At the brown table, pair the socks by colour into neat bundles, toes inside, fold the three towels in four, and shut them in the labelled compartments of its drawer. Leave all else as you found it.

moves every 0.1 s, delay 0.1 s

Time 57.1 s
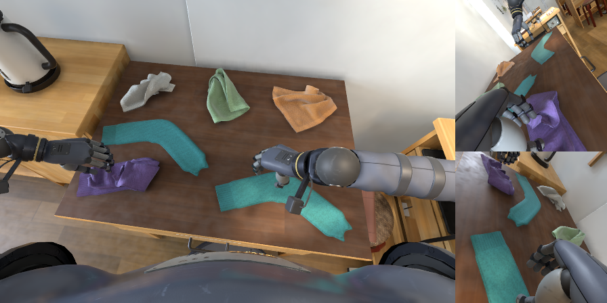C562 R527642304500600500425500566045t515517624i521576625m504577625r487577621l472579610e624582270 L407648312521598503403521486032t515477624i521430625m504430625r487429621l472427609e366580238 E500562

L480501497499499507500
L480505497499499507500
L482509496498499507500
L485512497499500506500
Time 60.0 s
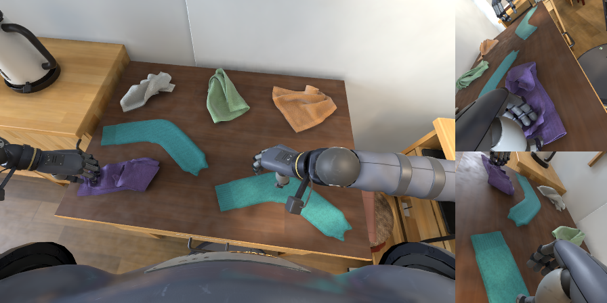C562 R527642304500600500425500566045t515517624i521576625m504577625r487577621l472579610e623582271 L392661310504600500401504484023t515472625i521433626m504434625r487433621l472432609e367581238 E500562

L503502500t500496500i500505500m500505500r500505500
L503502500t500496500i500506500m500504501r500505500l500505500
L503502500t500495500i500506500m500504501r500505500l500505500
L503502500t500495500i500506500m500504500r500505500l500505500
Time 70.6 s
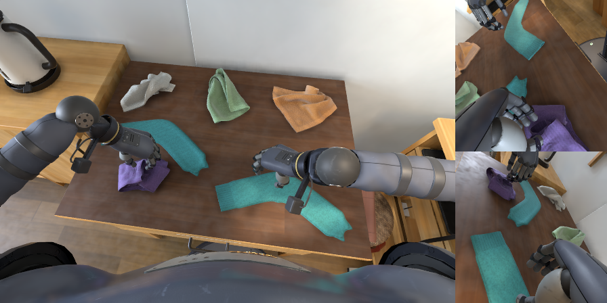C562 R527642304500600500425500566045t515517624i521576625m504577625r487577621l472579610e624582271 L438644315475597499403475494023t515472624i521434625m504434625r487434622l472432609e377595257 E500562

hold
L499500500
hold
hold
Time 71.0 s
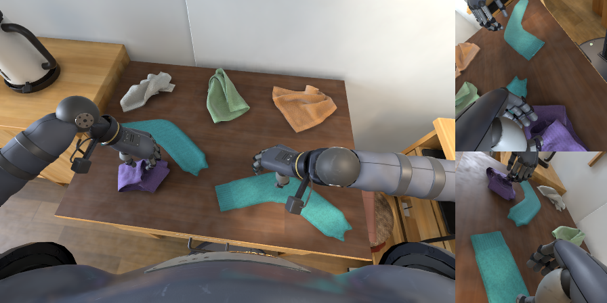C562 R527642304500600500425500566045t515517624i521576625m504577625r487577621l472579610e624582271 L438644315475597499403475495024t515473624i521434625m504434625r487433622l472431609e377595257 E500562

L501500500500500503500
L502501500499499507500
L503501500499499511500
L503501500499498514500
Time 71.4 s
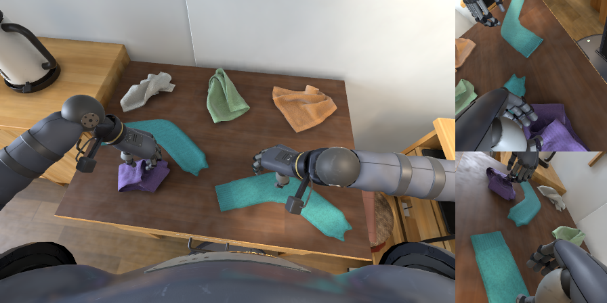C562 R527642304500600500425500566045t515517624i521576625m504577625r487577621l472579610e624582271 L438644315468595498405468494024t515473624i521434625m504434625r487433622l472431609e378596258 E500562

L503502501499498516500
L503503501498498516500
L503504500498498515500
L502505500499498515500
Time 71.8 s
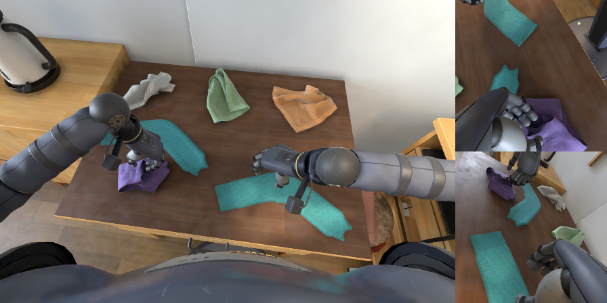C562 R527642304500600500425500566045t515517624i521576625m504577625r487577621l472579610e624582271 L439645315447584494416446492024t515473624i521434625m504434625r487433622l472431609e385600266 E500562

L502507500499499515500
L501510500499499514500e513503516
L498512500499499508500e503496510
L493511500e495494501
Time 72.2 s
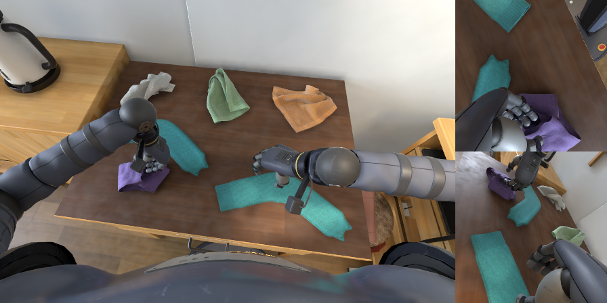C562 R527642304500600500425500566045t515517624i521576625m504577625r487577621l472579610e623582271 L438648314430571492430430492024t515473624i521434625m504434625r487433622l472431609e391603274 E500562

L490510498
L491508498
L493506499
L496504500
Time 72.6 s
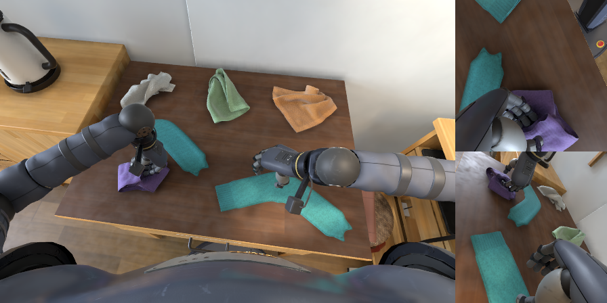C562 R527642304500600500425500566045t515517624i521576625m504577625r487577621l472579610e624582271 L435653314430571491430429492024t515473624i521434625m504434625r487433622l472431609e389601273 E500562

L498502500
hold
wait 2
Lt500496500i500505500m500505500r500505500l500505500
hold
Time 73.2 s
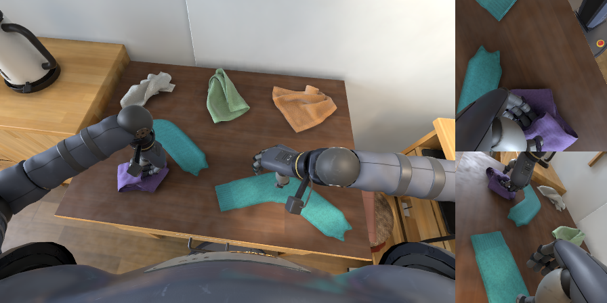C562 R527642304500600500425500566045t515517624i521576625m504577625r487577621l472579610e624582271 L434653314430571491430429492024t515473624i521434625m504434625r487433622l472431609e388601272 E500562

Li500505500m500505500r500505500l501506500
Lt500497500i500506500m500505500r500505500l501506500
Lm500505500r500505500l500505500
Lt500497500i500506499m500505500r500505500l500505500
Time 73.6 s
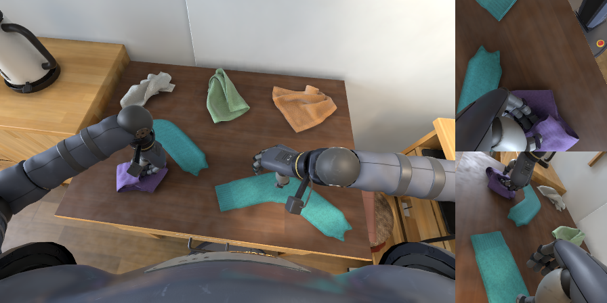C562 R527642304500600500425500566045t515517624i521576625m504577625r487577621l472579610e624582270 L434653314430571491430429492013t515469624i521440626m504441625r487439622l473438609e388601272 E500562

Lt500497501i500506500m500505500r500505500l500505500
Lt500497500i500505500m500505500r500506500l500505500
Lt500495500i500505500m500505500r500506500l500506500
Lt500494500i500506499m500505500r500506500l500506500
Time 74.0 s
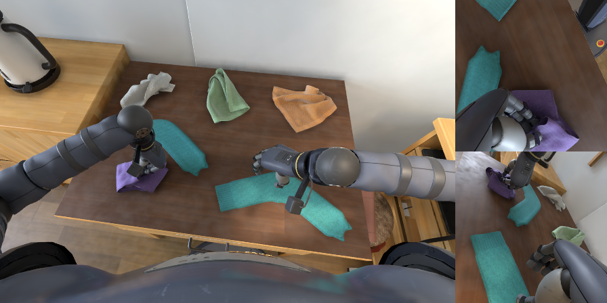C562 R527642304500600500425500566045t515517624i521576625m504577625r487577621l472579610e624582270 L434653314430571491430429492003t515465625i521447626m504447625r487446622l472445609e388601272 E500562

Lm500505500r500505500
Lt500493499
Lt500491498i499505499m501503499
Lt502479492i498511495m501506496
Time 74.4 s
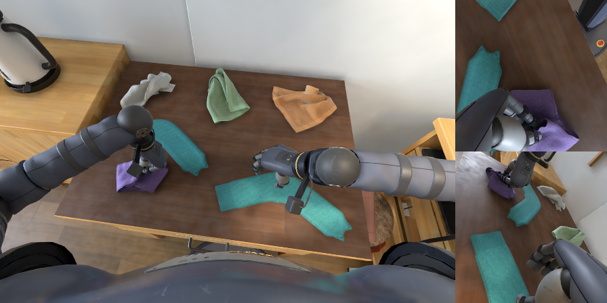C562 R527642304500600500425500566045t515517624i521576625m504577625r487577621l472579610e624582270 L434653314430571491430429492000t515464626i522449626m503451626r487453622l472451609e388601272 E500562

Lt504467485i498518492m501509495
Lt505463481i498521490m501511494
hold
hold
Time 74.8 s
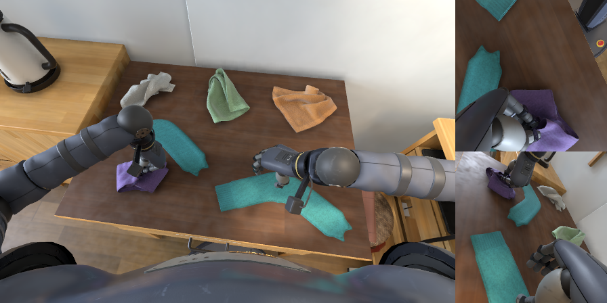C562 R527642304500600500425500566045t515517624i521576625m504577625r487577621l472579610e624582270 L434653314430571491430429492000t514462625i520449626m502452626r487453622l472451609e388601272 E500562

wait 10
L500498499500501500500
L501495499
L502493500501502498500
L504492500501504497500
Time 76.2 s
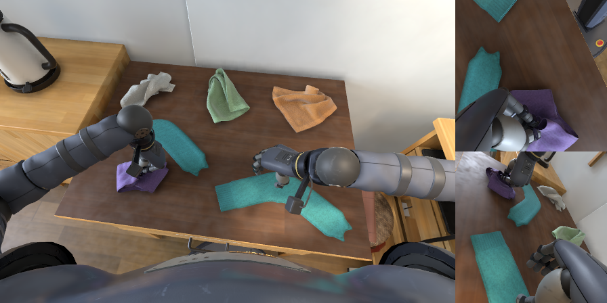C562 R527642304500600500425500566045t515517624i521576625m504577625r487577621l472579610e624582270 L434652314430571493429430493000t515461625i521449626m502452626r487453622l472451609e388600272 E500562

L506494499500506496500
L508497499500506496500
L509500498500506495500
L510501498500507495500
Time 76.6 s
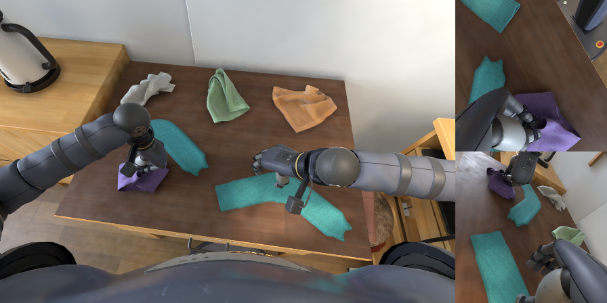C562 R527642304500600500425500566045t515517624i521576625m504577625r487577621l472579610e624582271 L437650314433575498425433497000t515461625i521449626m502452626r487453622l472451609e387600272 E500562

L509501498500506496500
L509501498500505496500
L509503498500505496500
L508505499500505497500
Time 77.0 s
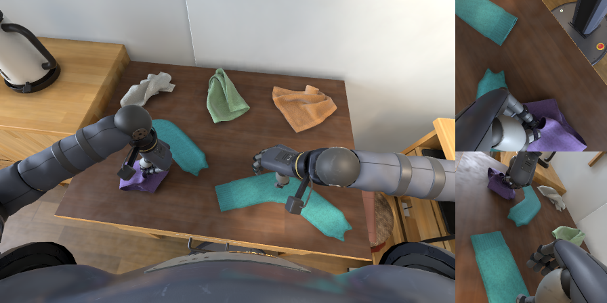C562 R527642304500600500425500566045t515517624i521576625m504577625r487577621l472579610e624582270 L441651313439579504421439505000t515461625i521449626m502452626r487453622l472451609e387600271 E500562

L507505499499505498500
L505505499499504498500
L504504500500502498500
L502503499500501499500
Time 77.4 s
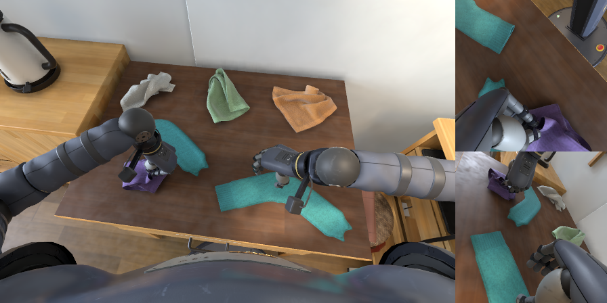C562 R527642304500600500425500566045t515517624i521576625m504577625r487577621l472579610e624582270 L444653313442581508419442511000t515461625i521449626m502452626r487453622l472451609e388601271 E500562

hold
hold
L500500500
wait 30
L501501500
L502502500
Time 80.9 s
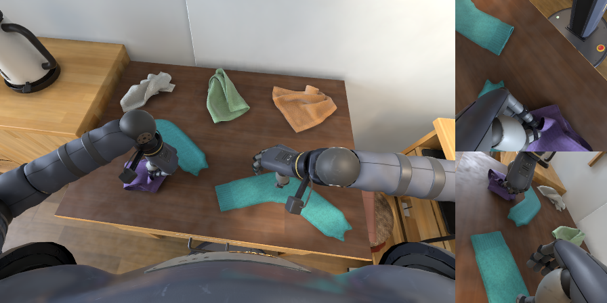C562 R527642304500600500425500566045t515517624i521576625m504577625r487577621l472579610e624582270 L445654313443582508419443512000t515461625i521449626m502452626r487453622l472451609e389601271 E500562

L502503500500501500500
L503504499
L503504499
L502503500500501500500
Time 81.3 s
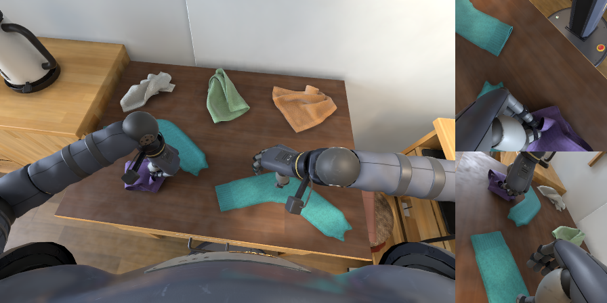C562 R527642304500600500425500566045t515517624i521576625m504577625r487577621l472579610e624582270 L446655313443582509419442513000t515461625i521449626m502452626r487453622l472451609e389602271 E500562

L502502500
hold
L501501500
hold
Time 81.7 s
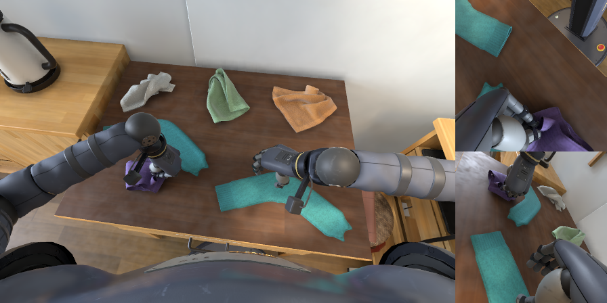C562 R527642304500600500425500566045t515517624i521576625m504577625r487577621l472579610e624582270 L447656313443582509419442513000t515461625i521449626m502452626r487453622l472451609e390603272 E500562

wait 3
L501499500t503473487i499514493m503505496r500496500l499496500
Lt501492496i500497500m501494499r499486501l498487501
L502499500t500508500i499489500m501485500r500486500l500486500
L502499499t499513500i498486500m501486499l501487500
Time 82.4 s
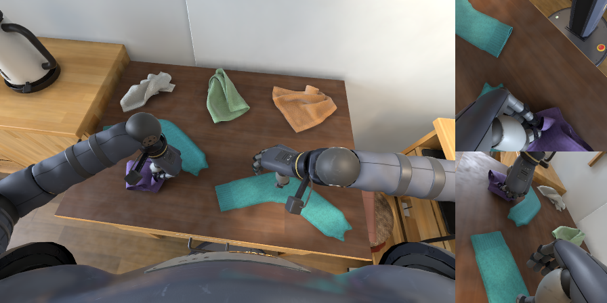C562 R527642304500600500425500566045t515517624i521576625m504577625r487577621l472579610e624582270 L447656313443582509419442513000t516460624i523448626m504449626r487448622l471446610e390603272 E500562

L502499499t500515501i499487499m501488500r501492499l501494499
Lt500507500i500494499m500495500l501496500
L501500500t500501500i500499500m500499500
Lm500501500r500499500
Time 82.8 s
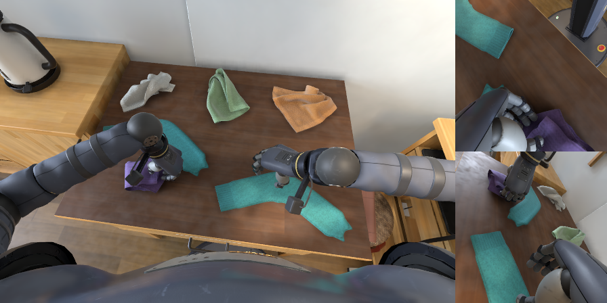C562 R527642304500600500425500566045t515517624i521576625m504577625r487577621l472579610e624582270 L448656312443582509419442513025t515473624i521433625m504434625r487435621l472434609e391603272 E500562

hold
hold
R505501497t500504500i500497500m500496500r500497500l500498500 L503494500500499498500t500501500i500498500m500498500r500498500l500498500
R512501494500499500500t500506500i500495500m500495500r500495500l500491500 L508489499500499496500
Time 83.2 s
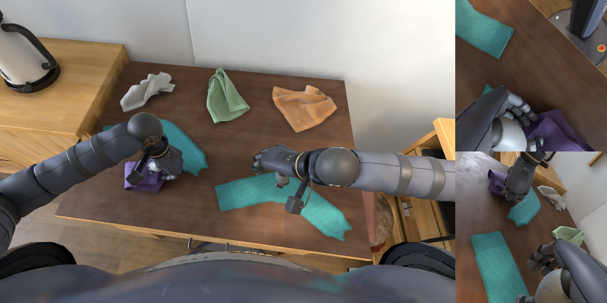C562 R527642304500600500425500566045t515517624i521576625m504577625r487577621l472579610e624582270 L448656312443582509419443513023t515472624i521434625m504435625r488434621l473432610e391603272 E500562

R519502490m500495500r500495500 L513486498499498494500i500499500
R524503488500499500500t500504500i500495500m500495500r500495500l500497500 L517485497499496492500t500501500
R526503487500498500500t500504500i500495500m500495500r500495500l500498500 L519488495499496491500
R525503486t500499500i501500500m500499500 L520492494499495491500
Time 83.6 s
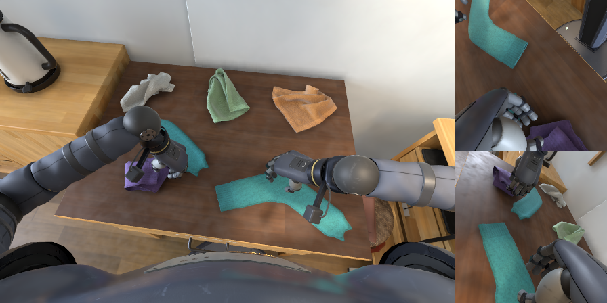C562 R536643299500600500424500564032t515523624i521570625m504570625r487570621l472572610e629576263 L455650311452588506413452510026t515473624i521433625m504433625r488432621l473431610e391603273 E500562

R525503485500499500500t500508498i500497499m500498499 L520494494500494491500
R525502485t500502500i500499500m500499500 L521494494500494491500
R525502485500499501500t500505499i500497500m500498500 L521495493500494491500
R526503486t501510498i500494499m500496499 L522496493500494491500
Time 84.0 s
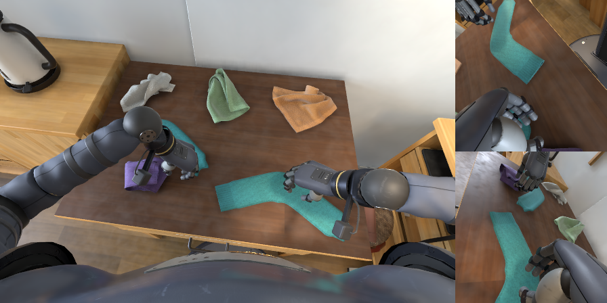C562 R547644293500600500423500563025t515528624i521568625m504567625r487568621l472570610e635566252 L465647308464593502407464502026t515474624i521433625m504433625r488432621l473431610e393606271 E500562

R526503485t500499501i500500501m500501500 L523497492500494491500
R525503485501499500500m500501500 L523498492500493490500
R524504485i500503501m500502501 L524498491500493490500
R524505485 L525498491501493491500
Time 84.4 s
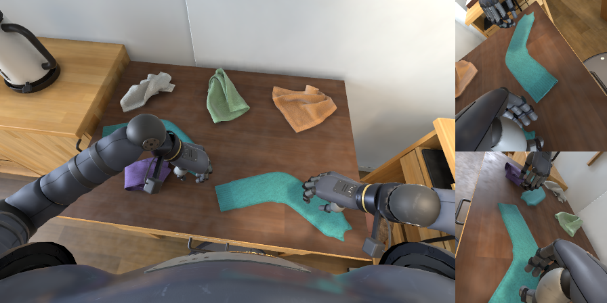C562 R560646285499600502422498562024t515528625i521567626m504567625r487568621l472570610e638553239 L477646304480598498402480491026t515474624i521433625m504433625r488432621l473431610e396611267 E500562

R522506486 L526501492501493491500
R520507487500499500500t500499500 L526503491501493491500
R518508488 L525507491502494492500
R516508489 L525510491502494493500
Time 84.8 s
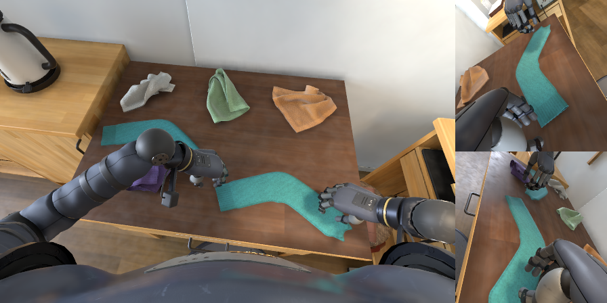C562 R568649280499600502421498561026t515527625i521567626m504567626r487568621l472570610e638547235 L488647301492600498402492482026t515474624i521433625m504433625r488432621l473431610e400615263 E500562

R514510490500499500500 L523513492501494494500
R512513491 L521516493501495494500
R508516494 L513519495501497496500
R503518498 L506520497501499498500
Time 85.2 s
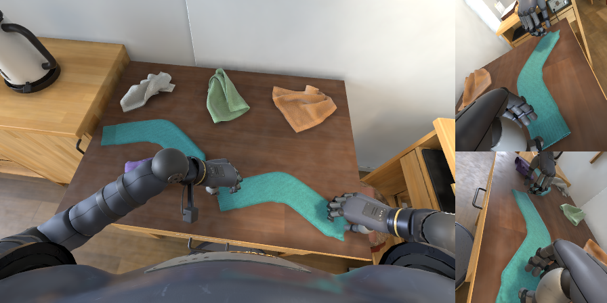C562 R574654276499600502421498561026t515526625i521567626m504567626r487568621l472570610e638545232 L498653297501600500403501474026t515474624i521433625m504433625r488432621l473431610e405620257 E500562

R500516499 L502517499
R500511500 L500511500
R500506500 L499505501
L499502500
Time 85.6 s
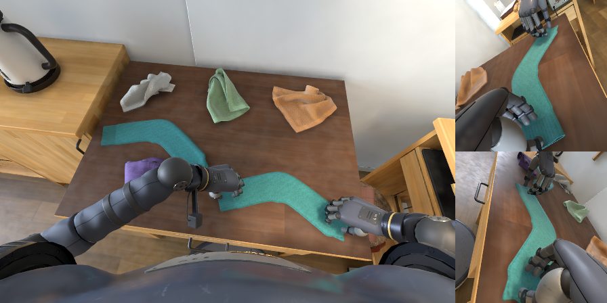C562 R575660275499600502420498561026t515526625i521567626m504567626r487568621l472570610e638550234 L499660297502600500404502474026t515474624i521433625m504433625r488432621l473431610e406621253 E500562

hold
hold
R500500500
R500501500 L500501500
L500502500
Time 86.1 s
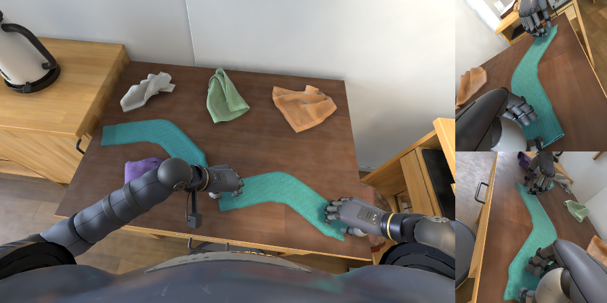C562 R575660275499600502421498561026t515526625i521567626m504567626r487568621l472570610e638551234 L499660297502600500404502474026t515474624i521433625m504433625r488432621l473431610e406621253 E500562

R500501500 L500502500
R500502500 L500502500
L500503500
L500503500
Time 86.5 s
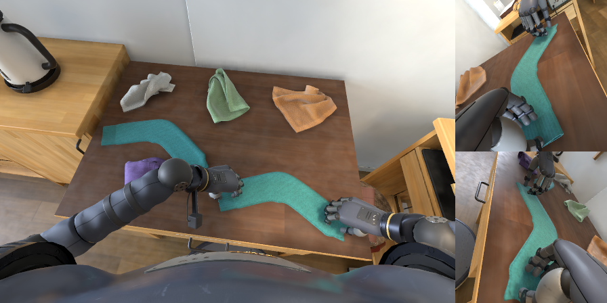C562 R575661275499600502421498561026t515526625i521567626m504567626r487568621l472570610e638551234 L499661297502600500404502474026t515474624i521433625m504433625r488432621l473431610e406621253 E500562

R500501499 L500503500
hold
R500501501
R500502501
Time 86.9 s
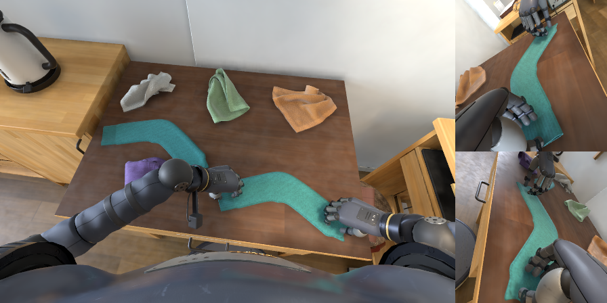C562 R575661275499600502421498561026t515526625i521567626m504567626r487568621l472570610e638552235 L499661297502600501404502474026t515474624i521433625m504433625r488432621l473431610e406621253 E500562

hold
hold
Rt500505500i500495500m500496500r500496500l500495500 Lt500496500i500504500m500504500r500504500l500504500
R499501501t500506500i500494500m500495500r500495500 L501503500i500505500l500505500
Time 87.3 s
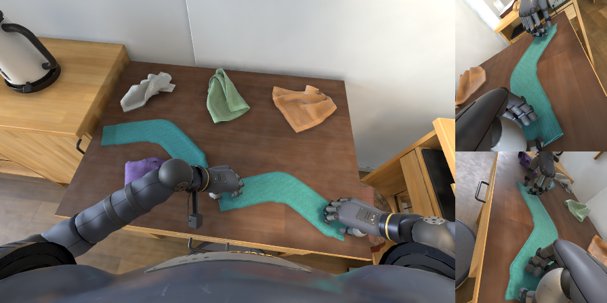C562 R575661276499600502421498561026t515526625i521567626m504567625r487567621l472570610e638552235 L499661297502600501404502474026t515474624i521433625m504433625r488432621l473431610e406621253 E500562

R498501502t500506500i500493500m500495500r500495500l500494500 L503503501t500496500i500505500m500505500r500505500l500506500
R498501502t500506500i500493500m500495500r500495500l500494500 L504503501t500496500i500506500m500505500r500505500l500506499
R498501503t500505500i500493500m500495500r500495500l500494500 L504503501t500496500i500505500m500505500r500505500l500506500
R498501503t500506500i500493500m500495500r500495500l500493499 L503502501t501496500i500506500m500505500r500505500l500506500
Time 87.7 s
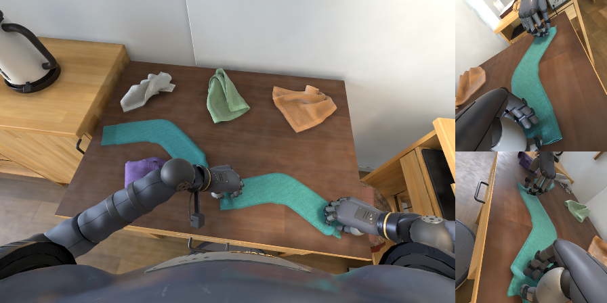C562 R574661276499600502421498561012t515533625i521559626m504560625r487561622l472562610e638552236 L500661298502600500404502474016t514470624i521440626m504439625r488439621l472439609e407622254 E500562

R498502503t500506500i500492499m500495500r500495500l500493499 L503503501t501495500i500506500m500505500r500505500l500505500
R498502503t500506500i500492499m500495500r500495500l501494500 L504503501t501495500i500506500m500505500r500505500l500506500
R498502502t500507499i500493498m500495500r500495500l501495500 L504503501t500495500i500506499m500505500r500505500l500506500
R498502503t501502499m500495500r500495500l500495500 L504503502t500494500i500507499m500505500r500505500l500506500
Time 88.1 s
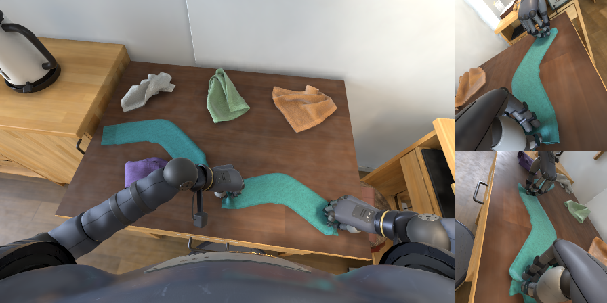C562 R573661277499600502421498561001t514537626i521551626m504554626r487554622l472553609e638553238 L502661298502600501404502474005t515467625i521447626m504446625r487445622l472446610e409622254 E500562

R498501504m500494500r500495500l500496500 L503503502t500494500i500506499m500505500r500505500
Rt502507498m500499499r500495500 Lt501493500m500505500r500505500
R500500503t503520494i499493497m500498498 Lt501491498i499503499m500502499r500504500
Rt505533487i498487494m501495496 Lt503477492i498510496m500506497
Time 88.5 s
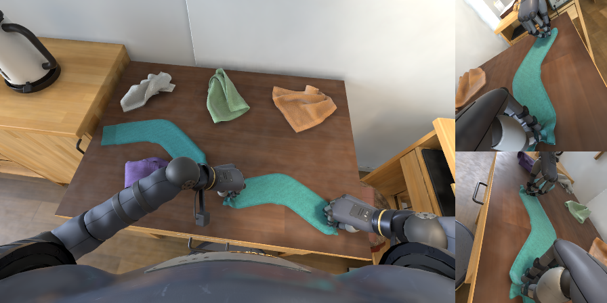C562 R572661278499600501421498561000t513534625i521547624m504550625r487548622l472549609e638553239 L502661298502600500404502474000t514464626i521452625m504451626r487451622l472451609e410623255 E500562

R501500502500500501500t506540481i497482491m501492495 Lt504465484i498517492m501510495
L500503500t505462481i498520490m501511495
R500501501 L500502500
Lt506465482
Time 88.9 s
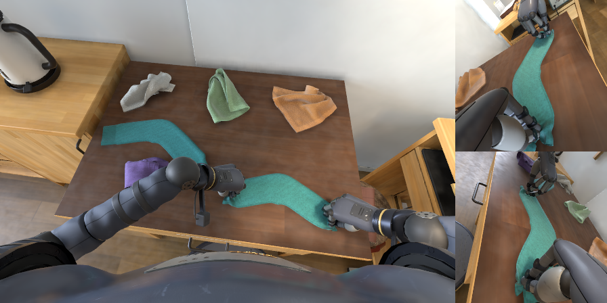C562 R572661278498600501421498561000t512542624i521543623m504553625r487547622l472549609e638553238 L502661298502600500404502474000t513459624i521453624m502451626r487453622l472451609e409623255 E500562

Lt506468483i498516492
Rt507533483
hold
R500500501 L500502501
R501497504 L501499503
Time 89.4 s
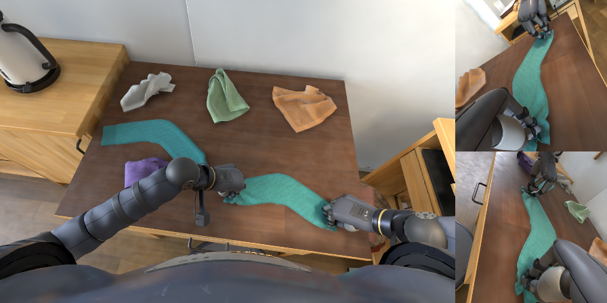C562 R572661278498600501421498561000t512542624i521543623m504553625r487547622l472549609e638553239 L502661298502600501404502474000t512456623i521455624m501450626r487453622l472451609e409623255 E500562

R502494507 L502495506
R502490509 L503491509m504512494
R502488511 L504488511
R502486512 L504486512m502513493
